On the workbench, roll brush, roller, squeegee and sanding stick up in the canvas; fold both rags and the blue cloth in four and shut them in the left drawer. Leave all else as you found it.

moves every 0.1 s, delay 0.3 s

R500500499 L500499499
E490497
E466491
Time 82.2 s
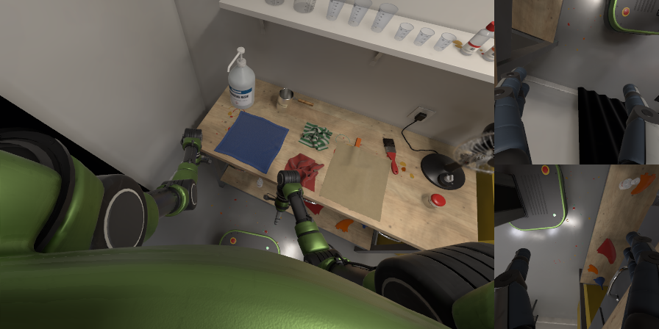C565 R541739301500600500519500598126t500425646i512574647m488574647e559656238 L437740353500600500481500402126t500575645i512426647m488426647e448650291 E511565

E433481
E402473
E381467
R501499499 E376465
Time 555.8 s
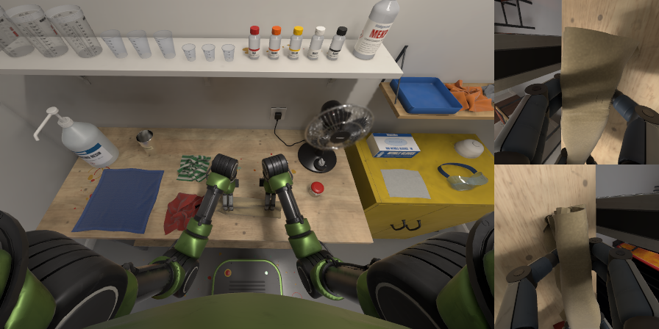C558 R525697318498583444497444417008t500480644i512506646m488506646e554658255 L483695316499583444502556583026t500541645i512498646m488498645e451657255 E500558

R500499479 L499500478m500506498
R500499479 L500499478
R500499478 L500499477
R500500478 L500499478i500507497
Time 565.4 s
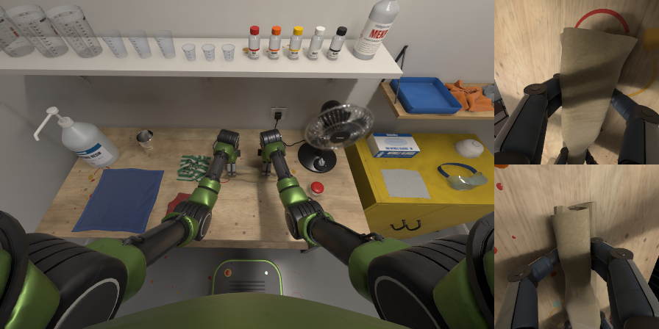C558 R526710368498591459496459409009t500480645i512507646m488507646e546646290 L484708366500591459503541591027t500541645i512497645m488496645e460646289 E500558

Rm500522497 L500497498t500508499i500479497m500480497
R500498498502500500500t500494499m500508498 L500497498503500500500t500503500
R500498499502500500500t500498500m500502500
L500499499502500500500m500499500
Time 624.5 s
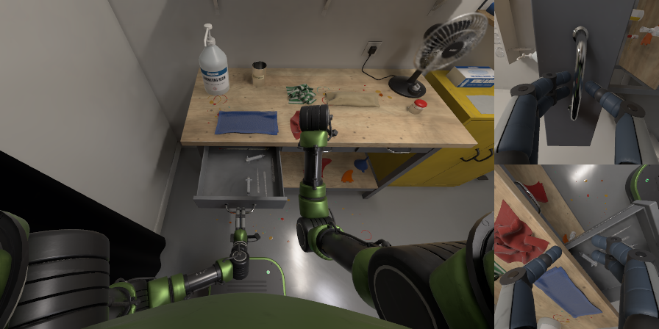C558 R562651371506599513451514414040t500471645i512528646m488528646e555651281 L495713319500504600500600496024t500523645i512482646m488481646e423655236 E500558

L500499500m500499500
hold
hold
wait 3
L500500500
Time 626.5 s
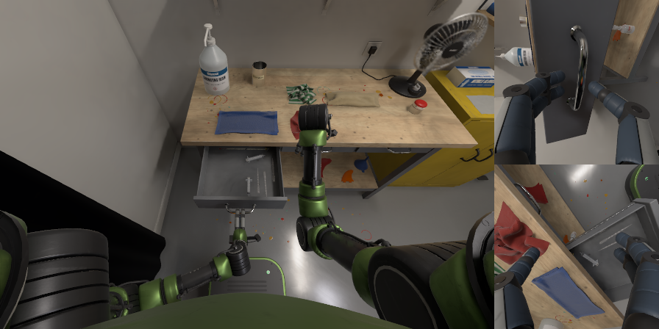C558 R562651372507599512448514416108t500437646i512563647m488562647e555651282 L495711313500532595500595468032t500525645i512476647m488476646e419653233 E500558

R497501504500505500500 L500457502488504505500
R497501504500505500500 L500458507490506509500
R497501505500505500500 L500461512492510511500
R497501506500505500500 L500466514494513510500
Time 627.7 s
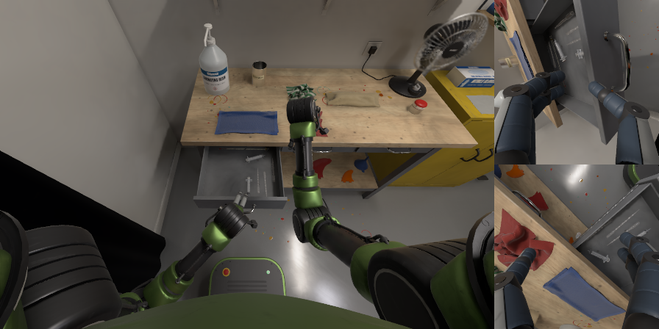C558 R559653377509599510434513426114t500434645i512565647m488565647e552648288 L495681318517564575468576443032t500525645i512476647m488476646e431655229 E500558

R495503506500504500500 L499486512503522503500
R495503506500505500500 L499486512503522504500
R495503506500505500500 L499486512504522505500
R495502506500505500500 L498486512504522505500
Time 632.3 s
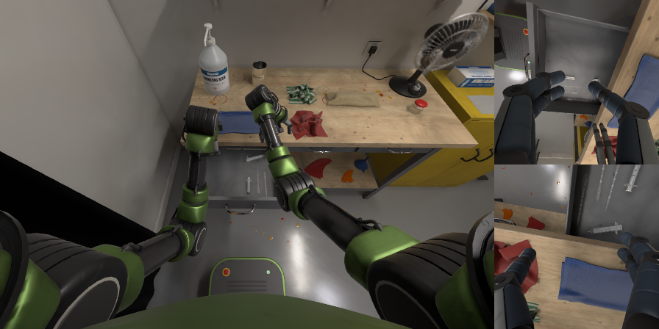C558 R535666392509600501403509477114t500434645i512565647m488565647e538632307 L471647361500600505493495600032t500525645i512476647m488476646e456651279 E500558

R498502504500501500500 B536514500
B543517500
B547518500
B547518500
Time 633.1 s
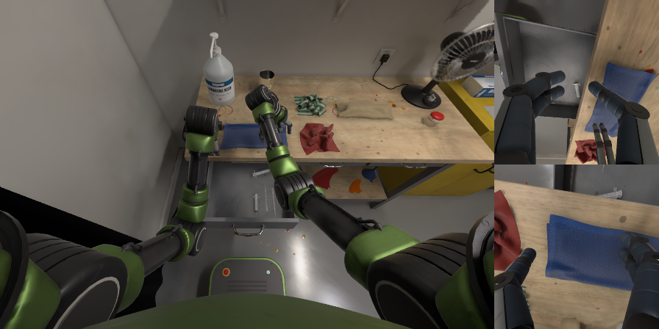C558 R535667392509600502403509478114t500434645i512565647m488565647e538632306 L471648361500600505493495600032t500525645i512476647m488476646e457651278 E500558

B510504500
hold
hold
hold
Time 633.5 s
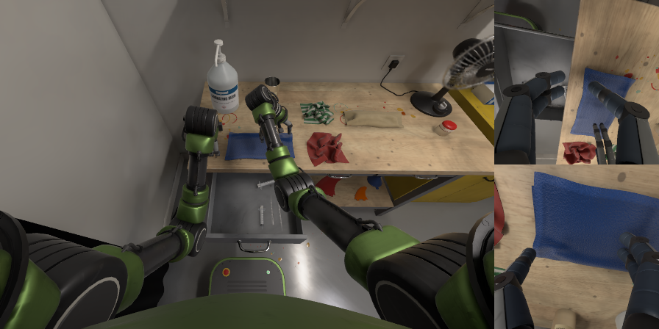C559 R535667391509600502403509478114t500434645i512565647m488565647e538632305 L471648360500600505493495600032t500525645i512476647m488476646e457651277 E500558

hold
hold
hold
hold
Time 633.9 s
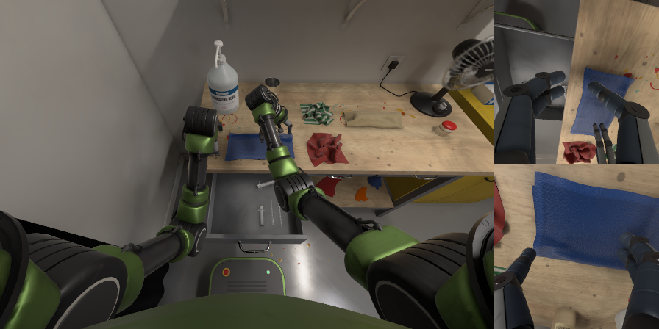C558 R534666392509600502403509478114t500434645i512565647m488565647e537632307 L471647361500600505493494600032t500525645i512476647m488476646e456651280 E500558

hold
hold
hold
hold
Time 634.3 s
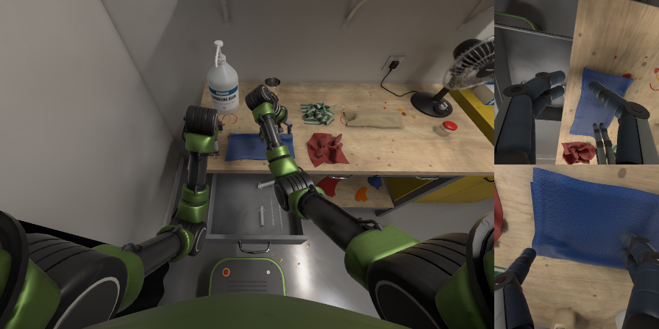C558 R535667392509600502403509478114t500434645i512565647m488565647e538632306 L471648361500600505493495600032t500525645i512476647m488476646e457651279 E500558

R495501499500501501500
R490503498500502502500
R484507497500503502500
R480509497499504503500
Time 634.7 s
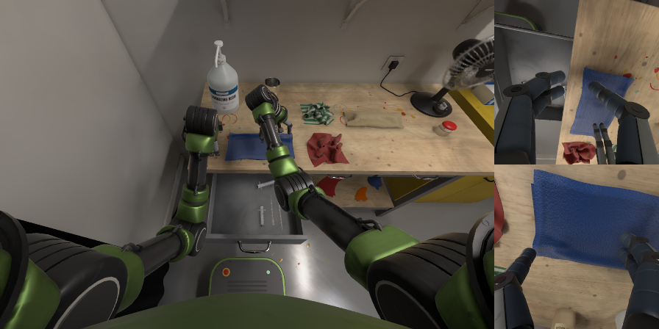C558 R535666392509600502403509478114t500434645i512565647m488565647e538632307 L471647361500600505493495600032t500525645i512476647m488476646e456651279 E500558

R478512497499504504500
R478513498499504504500
R479516498500504504500
R480516498500504504500
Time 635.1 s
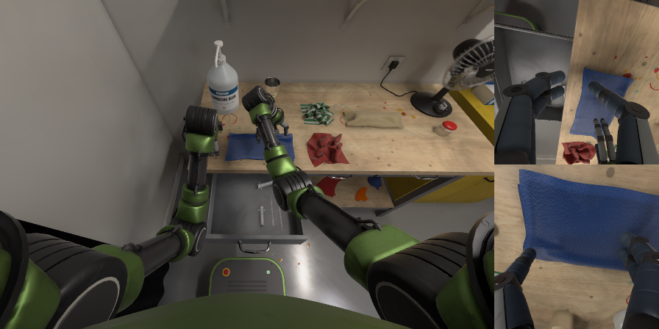C558 R530669392507600501402507481114t500434645i512565647m488565647e536631307 L471647361500600505493495600032t500525645i512476647m488476646e456651279 E500558

R483515498
R486514499500502502500
R490512499
R493509499
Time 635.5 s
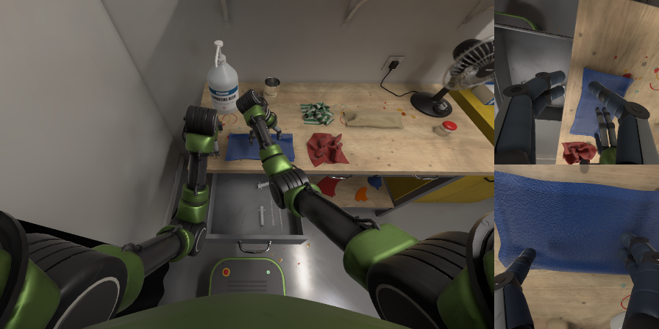C558 R522674391502600500401502486114t500434645i512565647m488565647e534629308 L471648361500600505493495600032t500525645i512476647m488476646e456651279 E500558

R496508498
R499507499
R500507499
R501505499
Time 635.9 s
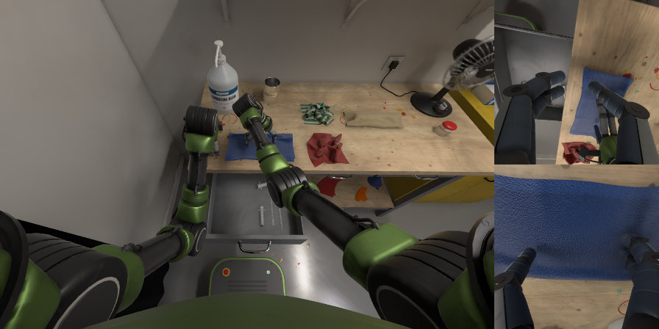C558 R518679391501600500401501488114t500434645i512565647m488565647e532628309 L471647361500600505493495600032t500525645i512476647m488476646e456651279 E500558

R501504499
R501503499
R501502499
R500502498
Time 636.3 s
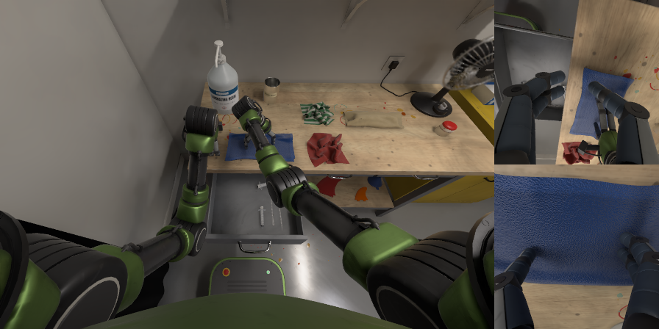C558 R517682391500600500401500487114t500434645i512565647m488565647e532628309 L471647361500600505493495600032t500525645i512476647m488476646e456651279 E500558

hold
hold
hold
R500501500500498500500
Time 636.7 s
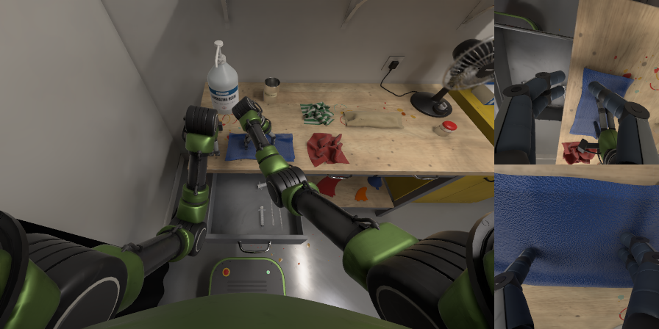C558 R517682392500600500401500488114t500434645i512566647m488565647e532628309 L471647361500600505493495600032t500525645i512476647m488476646e456651279 E500558

R500501501500496500500
R499501504500494500500
R498501507500492500500i500500499
R498501509500491500500m500501500
R498501510500491500500t500499500
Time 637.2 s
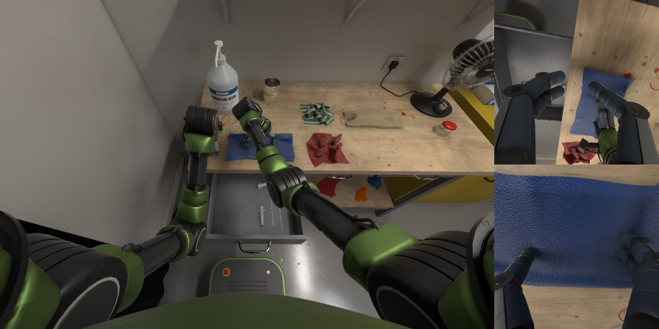C558 R517683392500600500401500486114t500434645i512566647m488565647e532628309 L471647361500600505493495600032t500525645i512476647m488476646e456651279 E500558

R498500510500490500500i500499500
R497501509500489500500
R497501509501488500500i500499501
R497501508501488500500
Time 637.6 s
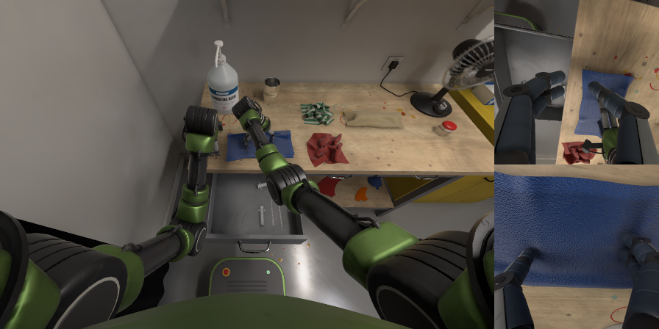C558 R517683395500600500403500476115t500433645i512566646m488566647e532626310 L471647361500600505493495600032t500525645i512476647m488476646e456651279 E500558

R497500507501488500500
R497500507500488500500i500498501
R497501506500489500500t500501500
R498501504500490500500
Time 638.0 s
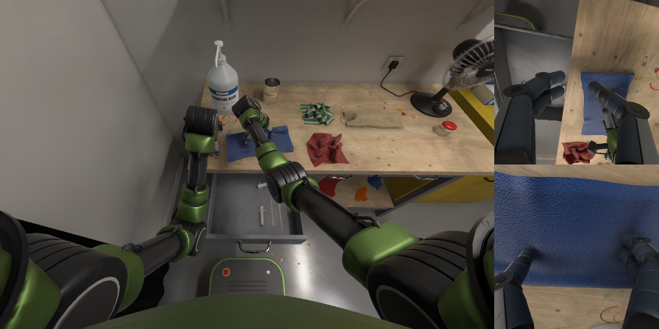C558 R516683398500600500407500463115t500433645i512566646m488565647e531625311 L471647361500600505493495600032t500525645i512476647m488476646e456651279 E500558

R499501502501492500500
R499501501500494500500
hold
hold
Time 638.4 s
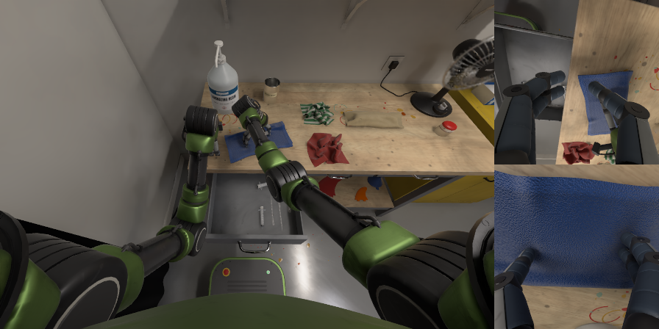C558 R515683401500600500413500451115t500433645i512566647m488565647e531625312 L471647361500600505493495600032t500525645i512476647m488476646e456651279 E500558

hold
R499500500501497500500i500497501
R499500501501494500500
R498501503500491499500
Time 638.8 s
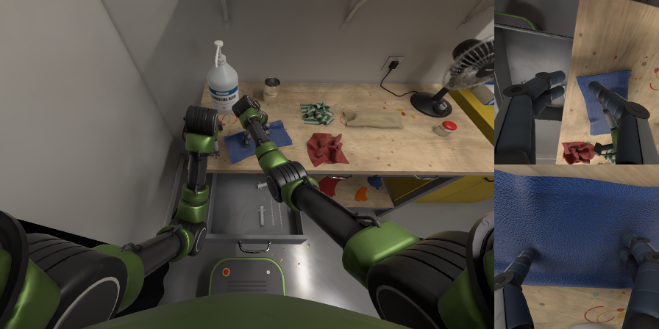C558 R514683401500600500415499447115t500434645i512566647m488566647e531625312 L471647361500600505493495600032t500525645i512476647m488476646e456651279 E500558

R497501504500488499500
R496501504500487500500
R496501504500486500500
R497501504500486500500
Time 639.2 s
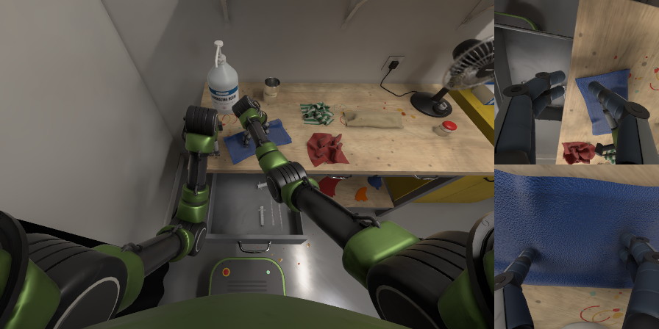C558 R514683402500600500419500441114t500434645i512566647m488566647e531625311 L471647361500600505493495600032t500525645i512476647m488476646e456651279 E500558

R497501504500485500500i500498500
R497501503501485500500
R497501503501486500500
R497501502501486500500
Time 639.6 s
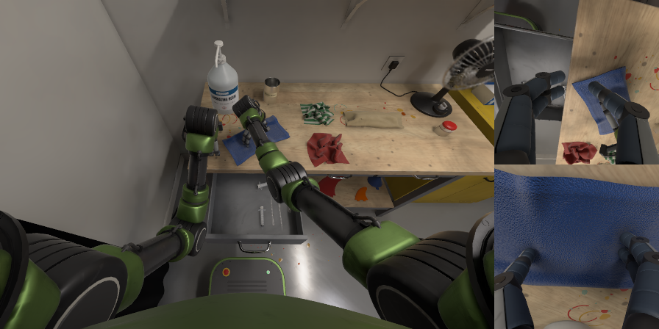C558 R512683404500600499430500429114t500434645i512565647m488566647e531625311 L471647361500600505493495600032t500525645i512476647m488476646e456651279 E500558

R498501501500486500500t500499501
R498501500500486500500
R498501499500486500500m500500499
R498501499500485500500
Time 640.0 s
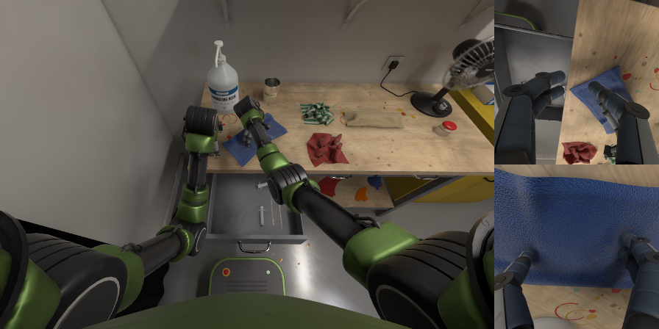C558 R511683406500600500442500418114t500434645i512565646m488566647e532626310 L471647361500600505493495600032t500525645i512476647m488476646e456651279 E500558

R498501498500485500500i500497501m500499500
R498501498500485500500t500505501i500494501m500496501
R498501498500486500500t500510502i500491502m500492502
R498501499500486500500t500510502
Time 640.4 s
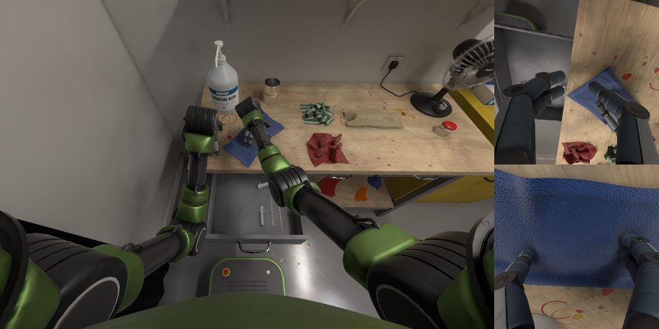C558 R510683406500600500457500410115t500432646i512565647m488565646e533628309 L471647361500600505493495600032t500525645i512476647m488476646e456651279 E500558

R498501499500486500500t500506501i500495501m500496501
R498502499500486500500t500501500i500498500m500499500
R499502499500486500500t500499499
R499502498500485500500t500498499i500500499m500501499
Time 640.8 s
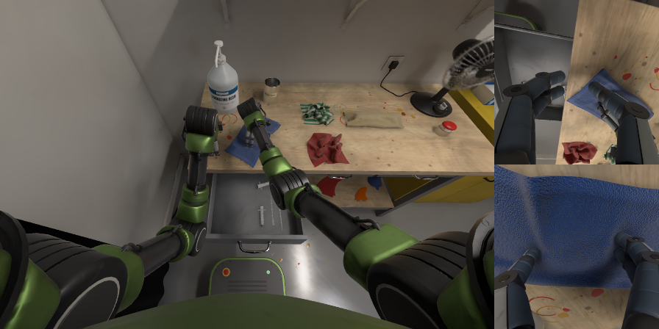C558 R509682406500600500472500404102t500439647i512559648m488559648e534630308 L471647361500600505493495600032t500525645i512476647m488476646e456651279 E500558

R499502498500485500500t500498499
R498502498500485500500
R498501499500486500500
R499501499500487500500
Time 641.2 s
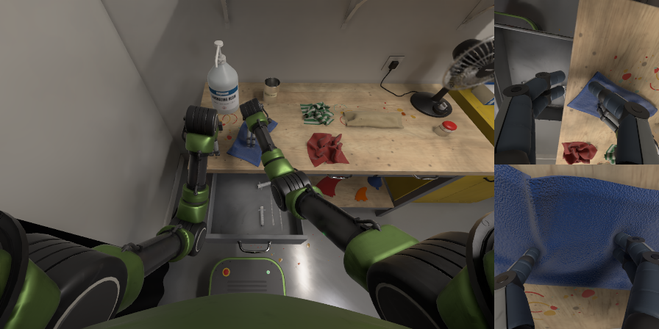C558 R509683406500600500489500401103t500438647i512559647m488559647e535631307 L471647361500600505493495600032t500525645i512476647m488476646e456651279 E500558

R499501499500489500500
R500501498500491500500
R500501498500493500500
hold
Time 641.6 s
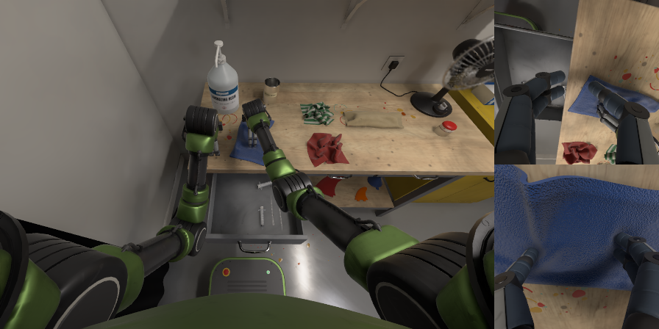C558 R508683406500600500505500400105t500437646i512559647m488559647e536632307 L471647361500600505493495600032t500525645i512476647m488476646e456651279 E500558

hold
hold
R501498499m500501500
R501495499
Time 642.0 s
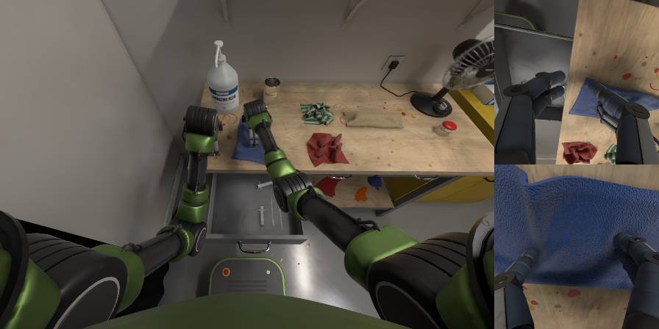C558 R508683406500600500512500401105t500437646i512559647m488559647e537632306 L471647361500600505493495600032t500525645i512476647m488476646e456651279 E500558

R500493499
R500492499
hold
Rt500497500i500506500m500505500
R500498498i500507500m500506500
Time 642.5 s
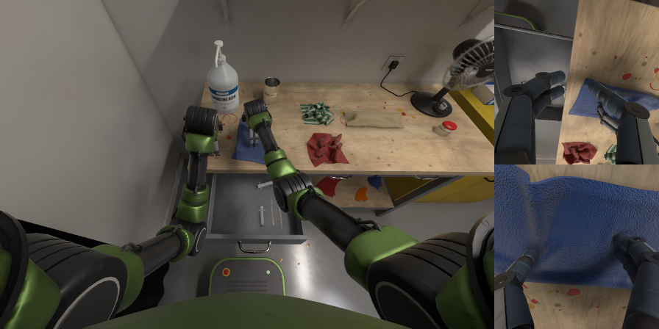C558 R508682406500600499512499401105t500437646i512559647m488560647e537632306 L471647361500600505493495600032t500525645i512476647m488476646e456651279 E500558

hold
hold
R501494499500502500500t500503500i500496500m500496500
R502488499501504500500t500511500i500489500m500488500
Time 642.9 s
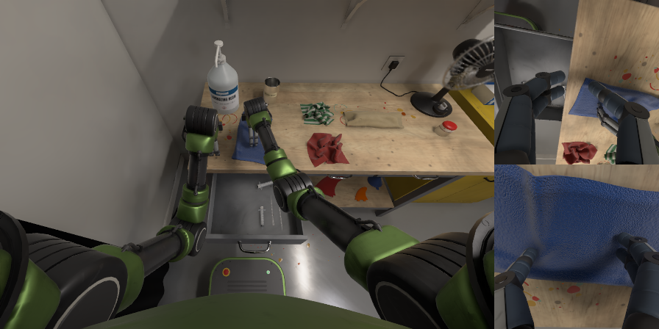C558 R508680406500600500512500401111t500435646i512563647m488564647e537632306 L471647361500600505493495600032t500525645i512476647m488476646e456651279 E500558

R507483497501506501500i500489500
R512481495500507501500t500510500i500489500m500489500
R518481493500507500500t500510500i500489500m500489500
R521482492500507500500t500510500i500489500m500488500
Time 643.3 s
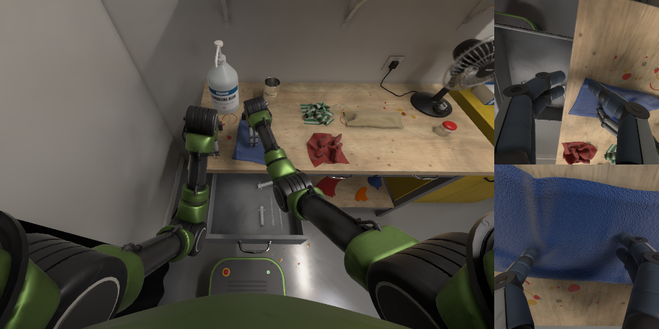C558 R508679406501600500510500401105t500438646i512561647m488561647e537632306 L471647361500600505493495600032t500525645i512476647m488476646e456651279 E500558

R523485491500506500500t500510500i500489500m500488500
R524487491500506500500t500510500i500488500m500488500
R524488491500506499500t500511500i500488500m500488500
R524488491499506499500t500511500i500488500m500488500
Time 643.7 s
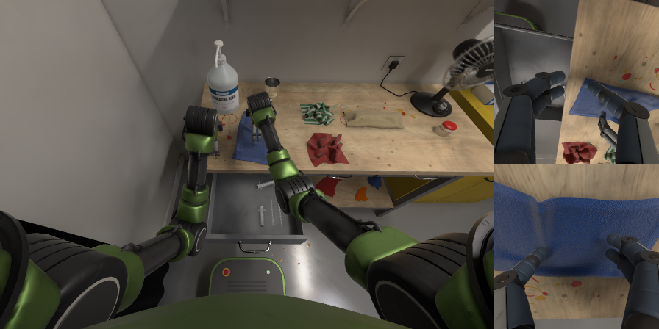C558 R513672404500600500502500400078t500451646i512547647m488546647e539634305 L471647361500600505493495600032t500525645i512476647m488476646e456651279 E500558

R524488490499506500500t500512500i500488500m500488500
R524489490500505500500t500513500i500489500m500493500
R524489490500505500500t500507500i500494500m500494500
R524489490500504500500t500502499i500499500m500498500
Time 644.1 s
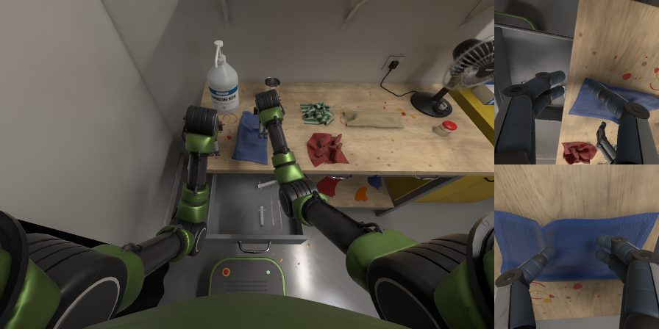C558 R521668401500600500495500400051t500464646i512533647m488532647e542636303 L471647361500600505493495600032t500525645i512476647m488476646e456651279 E500558

R525490490500504500500t500508497i500494498m500493498
R524490489500504500500t500502500i500498500m500498500
R525491490500505500500t500501500
R525492489500504500500
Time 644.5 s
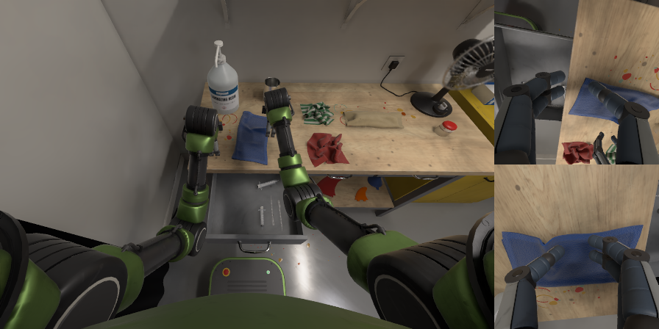C558 R530664398500600500488500401032t500474646i512524647m488524647e545638301 L471647361500600505493495600032t500525645i512476647m488476646e456651279 E500558

R523494490500504499500
R520495491500503499500
R515496493499503500500
R511497494
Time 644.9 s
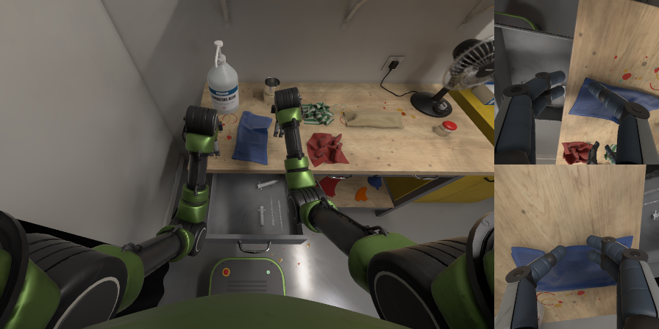C558 R539661395499600500483500401027t500477645i512522647m488522647e549640299 L471647361500600505493495600032t500525645i512476647m488476646e456651279 E500558

R506498496500501500500
hold
hold
hold
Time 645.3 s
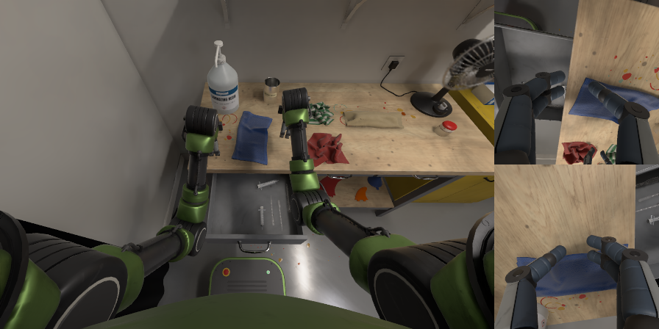C558 R545660392500600500480500402027t500477645i512522647m488522647e551642298 L471647361500600505493495600032t500525645i512476647m488476646e456651279 E500558

R497500500t500497500i500503500m500502500 L502501504t500501500i500499500
R494502502500500501500 L505503511500501499500
R490503505i500502500m500502500 L509506520
R487504506500500502500 L512508526499502499500
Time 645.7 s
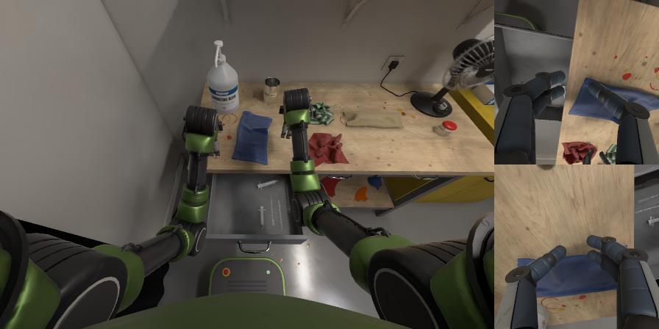C558 R545660392500600500480500402028t500477645i512522647m488522647e551642297 L471647361500600505493495600032t500525645i512476647m488476646e456651279 E500558

R486505507 L514509528499502499500
R486506507501500502500 L514510529499502498500
R486506507501500502500 L514511528500502498500
R485506506501500502500 L514511528500502498500
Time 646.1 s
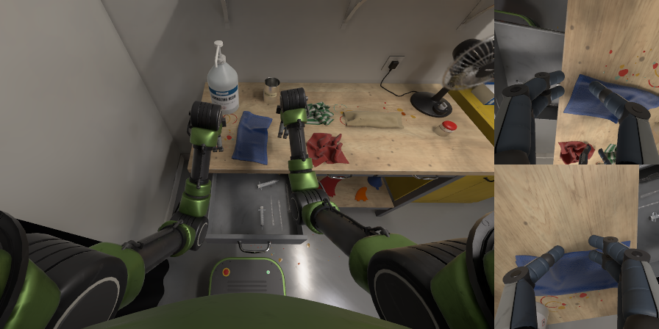C558 R542661394498600500480500402033t500474645i512524647m488524647e550641298 L474650369501600504494496600033t500526645i512475647m488476646e457649283 E500558

R485507506501500502500 L514512528500502498500
R486507506501500502500 L514513528500502498500
R486508507 L513513528500502498500
R485508507 L513514527499502498500
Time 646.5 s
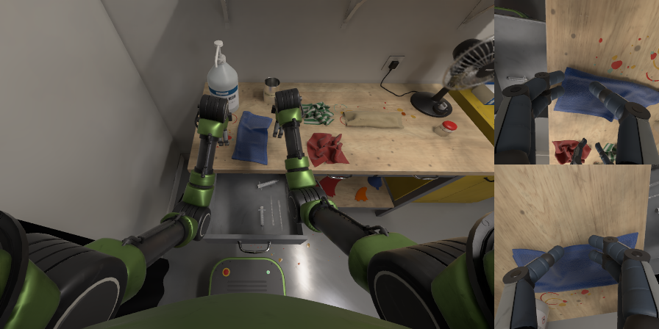C558 R536664397496600501480500402033t500474645i512524647m488524647e548640299 L479654379503600503497497600033t500526645i512475647m488476646e459646289 E500558

R485508507500500501500 L513513527500503499500
R485508507 L514514527500504499500
R486508506 L514514527500504499500
R487509505501500501500 L514515527500504498500
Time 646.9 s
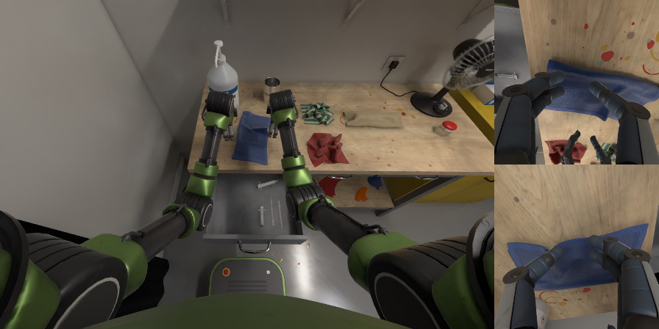C558 R532667399495600501479500402033t500474645i512524647m488524647e547639300 L483658388505600502499498600033t500526645i512475647m488476646e461642295 E500558

R488510505 L513516526500504498500
R489511505 L513517525500504499500
R491512505500500501500 L512519523500504499500
R492512505 L511521521500505499500
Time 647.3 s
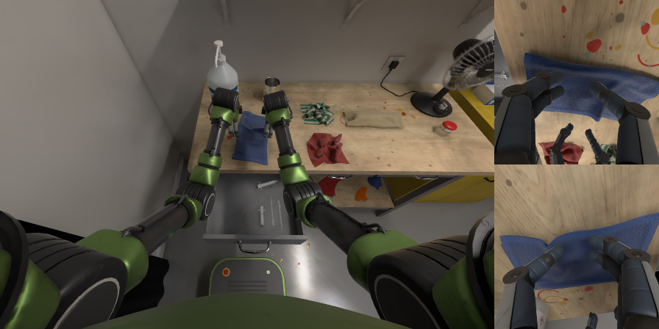C558 R526670402494600501479500402033t500474645i512524647m488524647e545637302 L489665399506600500504500600033t500526645i512475647m488476646e463637301 E500558

R494513504 L509522517
R496512502 L507521512
R497510501 L504518507
R498507500 L502514503
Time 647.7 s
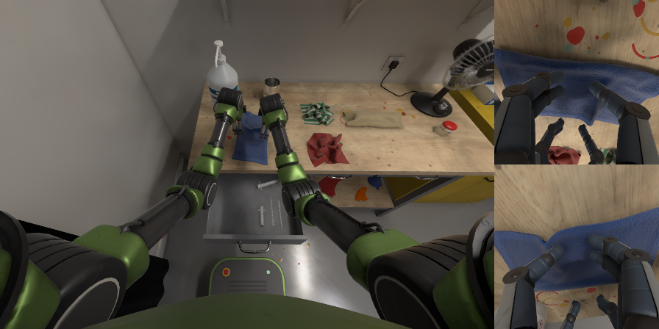C558 R523675404493600501479500402033t500474645i512524647m488524647e543636303 L493672408507600499510500600033t500526645i512475647m488476646e465632307 E500558

L501507501
hold
hold
L500499499
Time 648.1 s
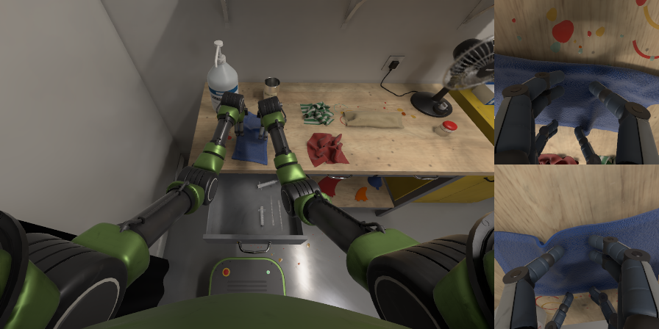C558 R522678405493600501479500402033t500474645i512524647m488524647e543636303 L495678411508600499510500599033t500526645i512475647m488476646e465629310 E500558

hold
R500500499 L500500499
R500502499 L500501499
R500504499 L500503499
R500505499 L500505499
R500505499 L500506499
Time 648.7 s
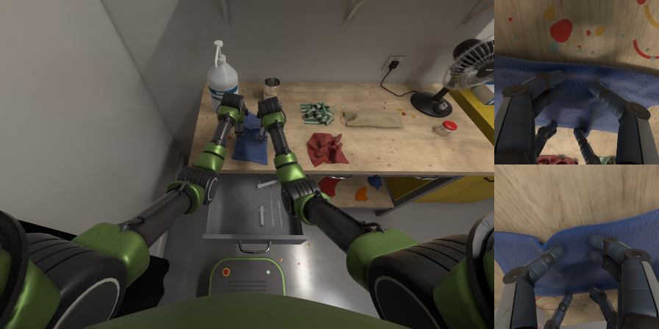C558 R522679405493600501479500402033t500474645i512524647m488524647e543636303 L495679411508600499510500599033t500526645i512475647m488476646e466629310 E500558

R500505499 L500506499
R500506499 L500505499
R500505498 L500504498
R500504498 L499504498
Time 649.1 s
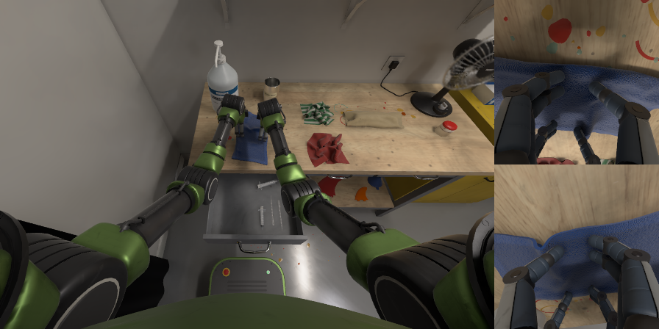C558 R522681405493600501479500402033t500474645i512524647m488524647e543636303 L495681411508600499510500599033t500526645i512475647m488476646e466629310 E500558

R500504499 L499504498
R500504499 L500504499m500499500
Rt500501500m500501500 L500504499t500499500
Ri500501500
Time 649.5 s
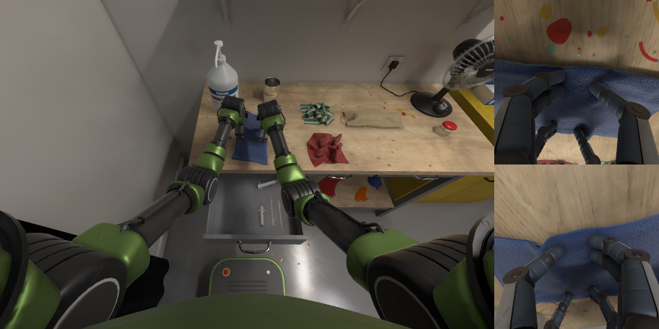C558 R522682405493600501479500402033t500474645i512524647m488524647e543636303 L495682411508600500510500599033t500526645i512476646m488476646e466629310 E500558

hold
R500503499 Lm500499501
Li500500501
Rt500500501m500501500 Lm500499501
Ri500501501 Lt500500501
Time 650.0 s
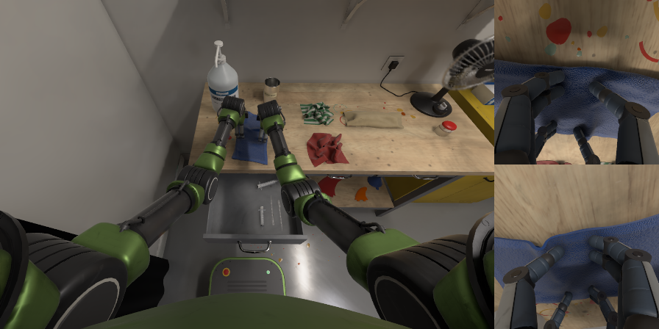C558 R522683405493600502479500402032t500474645i512524646m488524647e543636304 L495683412508600500510500599033t500526645i512475646m488476647e466628311 E500558

Rt500504500i500498501m500496500 Lt500496500i500503500m500504500
Rt500506500i500496501 Lt500495500i500505500m500505500
Rm500495500 Lt500495500m500506500
Rt500505500i500495500m500495500 Lt500495500i500504500m500506500
Rt500506500i500495500m500495500 Lt500495500i500504501m500506500
Rt500506500i500495500m500495500 Lt500495500i500504501m500506500
Rt500506500i500495500m500495500 Lt500495500i500504501m500506500
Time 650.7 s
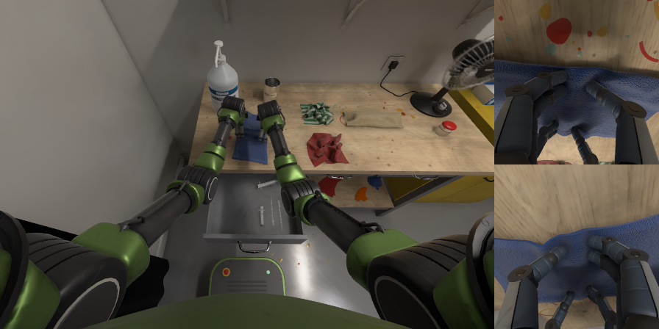C558 R522683405493600502479500402025t500479646i512522647m488521647e543636304 L495683412508600500510500599026t500522646i512478646m488480647e466628311 E500558

Rt500506500i500495500m500495500 Lt500495500i500505500m500506500
Rt500506500i500495500m500495500 Lt500495500i500505500m500507499
Rt500506499i500495500m500494500 Lt500494500i500505500m500507499
Rt500502499i500495500m500494499 Lt500494499i500505500m500507499
